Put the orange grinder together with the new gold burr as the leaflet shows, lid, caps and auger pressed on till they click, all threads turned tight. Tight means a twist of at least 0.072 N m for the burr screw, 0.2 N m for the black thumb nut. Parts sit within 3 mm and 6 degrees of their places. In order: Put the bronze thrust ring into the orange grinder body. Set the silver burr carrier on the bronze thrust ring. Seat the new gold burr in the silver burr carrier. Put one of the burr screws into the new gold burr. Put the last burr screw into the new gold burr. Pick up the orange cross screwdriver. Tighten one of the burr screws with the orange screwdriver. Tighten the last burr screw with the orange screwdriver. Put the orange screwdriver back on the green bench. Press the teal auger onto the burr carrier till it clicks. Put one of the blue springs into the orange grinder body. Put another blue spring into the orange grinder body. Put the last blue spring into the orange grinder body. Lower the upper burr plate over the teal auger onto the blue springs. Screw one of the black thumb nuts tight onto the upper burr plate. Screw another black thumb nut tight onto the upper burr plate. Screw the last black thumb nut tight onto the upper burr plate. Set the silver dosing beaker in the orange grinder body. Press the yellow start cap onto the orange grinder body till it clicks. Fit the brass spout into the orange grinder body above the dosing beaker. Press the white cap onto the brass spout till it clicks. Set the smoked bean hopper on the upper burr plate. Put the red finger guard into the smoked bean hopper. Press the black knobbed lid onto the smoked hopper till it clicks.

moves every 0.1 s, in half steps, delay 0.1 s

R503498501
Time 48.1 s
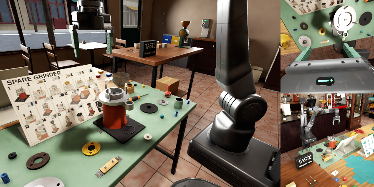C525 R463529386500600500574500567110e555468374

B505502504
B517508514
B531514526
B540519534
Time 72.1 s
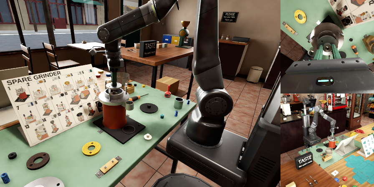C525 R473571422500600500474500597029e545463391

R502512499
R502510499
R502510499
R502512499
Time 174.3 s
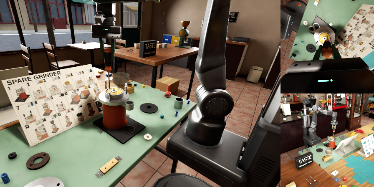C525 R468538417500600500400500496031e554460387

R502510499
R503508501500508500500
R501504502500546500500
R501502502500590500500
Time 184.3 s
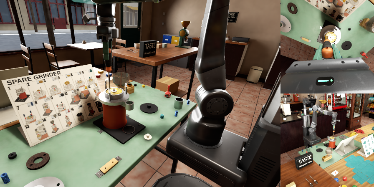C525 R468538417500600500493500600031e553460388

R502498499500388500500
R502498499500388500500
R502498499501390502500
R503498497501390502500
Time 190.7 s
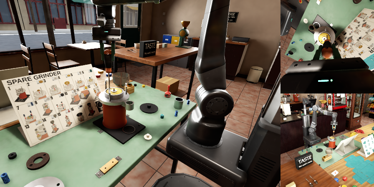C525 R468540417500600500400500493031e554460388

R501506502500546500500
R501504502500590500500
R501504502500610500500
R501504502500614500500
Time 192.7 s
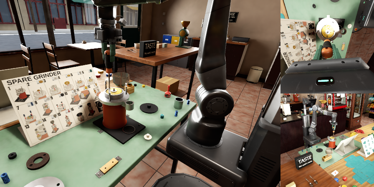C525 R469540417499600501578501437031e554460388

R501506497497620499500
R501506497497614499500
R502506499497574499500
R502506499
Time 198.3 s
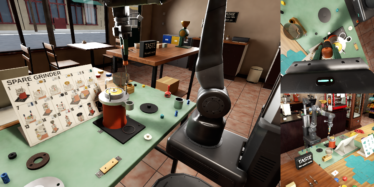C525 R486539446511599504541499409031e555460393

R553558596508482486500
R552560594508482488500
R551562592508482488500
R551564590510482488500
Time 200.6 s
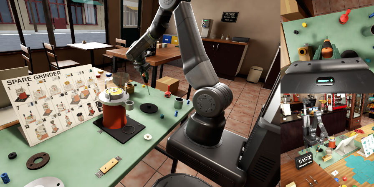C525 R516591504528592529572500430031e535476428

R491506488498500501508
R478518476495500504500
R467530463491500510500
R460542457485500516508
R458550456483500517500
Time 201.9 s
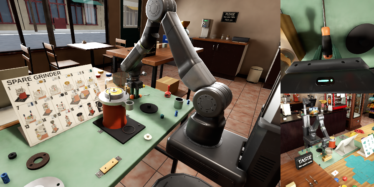C525 R498621485502600502572500430032e523487436

R499526496
R499514498
hold
hold
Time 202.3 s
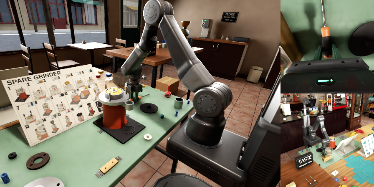C525 R497626485500600500572500430032e521490439

R501504497500500500512
hold
hold
hold
hold
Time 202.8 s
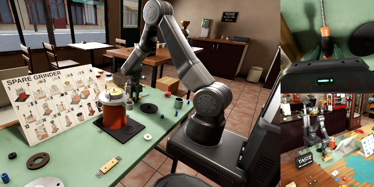C525 R497627485500600500572500430044e521491439

hold
R500488500
R500472500
R502460499
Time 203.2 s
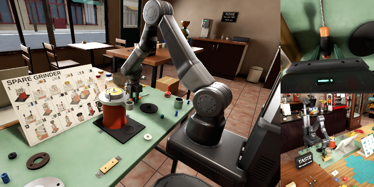C525 R497625485500600500572500430044e522489438

R501454497
R499440498
R500420500
R519422482
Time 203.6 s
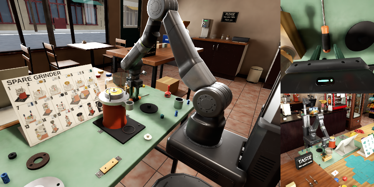C525 R497615485500600500572500430044e526484434

R546446453500498500500
R568472430500496500500
R576490423500496500500
R579502419500496500500
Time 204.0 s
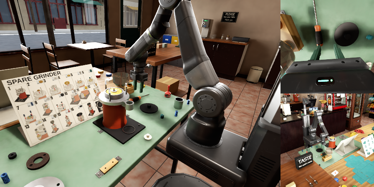C525 R506603476499600500573500431044e536474424

R579508419499496498500
R579510419499496498500
R577514420500496500500
R576520423500496500500
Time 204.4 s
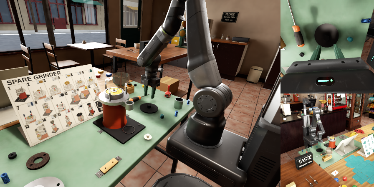C525 R523605458500600500575500434044e545467415

R571524426
R559526440497498499500
R540528459
R522522479500498500500
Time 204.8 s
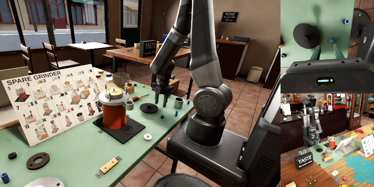C525 R538610443500600500576500435044e548465411

hold
hold
R500500500
hold
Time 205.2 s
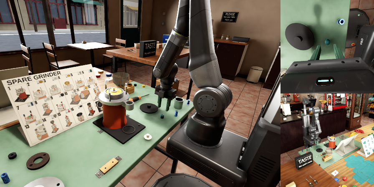C525 R540612440500600500577500436044e546466412

R501510497500500500497
R500530496
R500544496
R501548497
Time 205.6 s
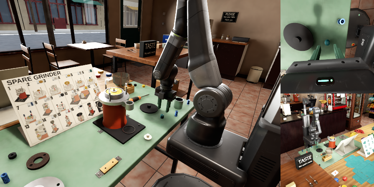C525 R541616440500600500577500436044e543468415

R502544499
R500536500
R500524500
hold
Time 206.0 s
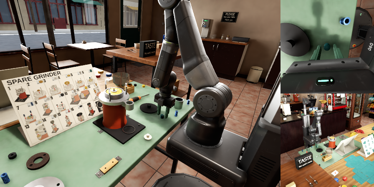C525 R541625439500600500577500436041e532476425

hold
hold
hold
R501500497500500500460
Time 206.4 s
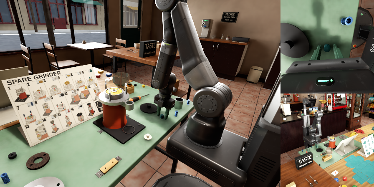C525 R541627440500600500577500436041e531477426

hold
hold
hold
hold
hold
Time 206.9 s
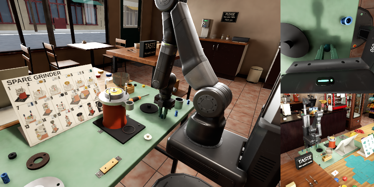C525 R541627439500600500577500436020e531477426

R500488500
R500468500
R492444496
R478420493
R462406489
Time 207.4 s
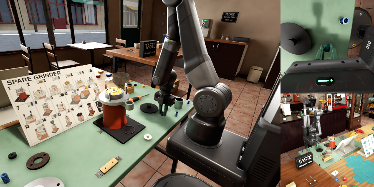C525 R540620439500600500577500436020e538471419

R447402484
R435402482
R426406481
R422410480
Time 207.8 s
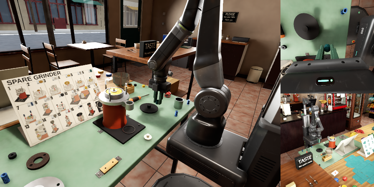C525 R529599436500600501577501436020e556460398

R418412480
R415416478
R412420477
R408424477
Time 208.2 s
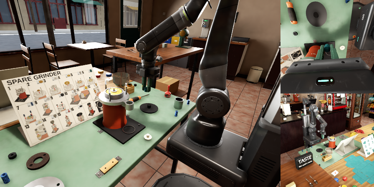C525 R511579432500600501577500436020e565458389

R405430476
R400440473
R396452473
R404484476
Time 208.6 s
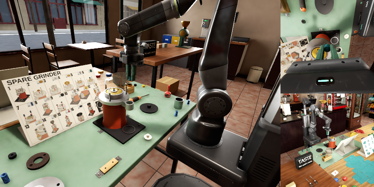C525 R490564426500600500577500436020e561459389

R425530481
R453556488
R481556494
R499538498
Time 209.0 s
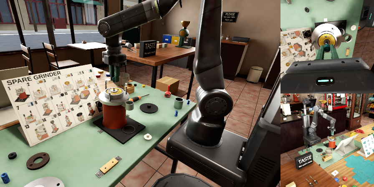C525 R473567422500600500577500436020e547462390

hold
hold
hold
hold
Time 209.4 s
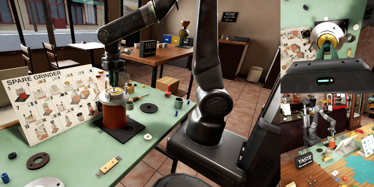C525 R473572422500600500577500436020e544463391

hold
hold
R503500501
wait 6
R503504501
R503510501
R500512500
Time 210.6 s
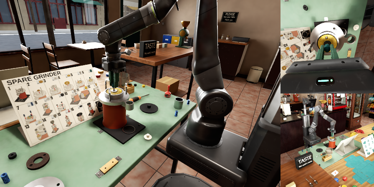C525 R473573422500600500577500436020e544463391

R502512499
R502512499
R503514501
R502510499
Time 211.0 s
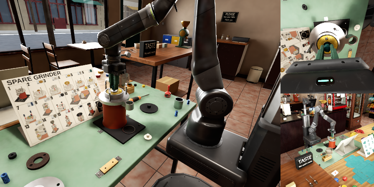C525 R473576422500600500577500436020e542463391

R502508499
R502508499
R503512501
R503514501
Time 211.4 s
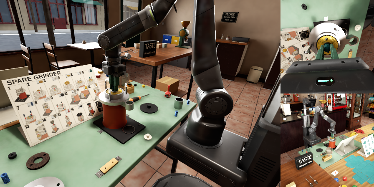C525 R473577422499600500577501436020e541464391

R503516501
R503516501
hold
R503510501
R503504501
R503500501
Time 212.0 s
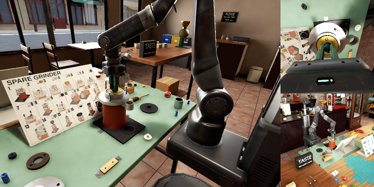C525 R473577422500600500577500436020e541464392

R503496501
R503494501
hold
hold
R503494501500500500516
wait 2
